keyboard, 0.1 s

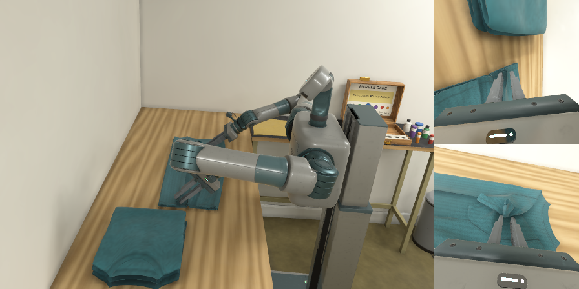R 14 944 1922, -76 65 1, 1 0 100, 20. L -94 940 1421, -70 71 0, -71 -70 0, 19. Base. Camera 977, 3 44 90, 100 -6 0

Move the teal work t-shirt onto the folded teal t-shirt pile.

R> d6 r2 l1 z16 L> d4 r3 k1 e1 l1 z19
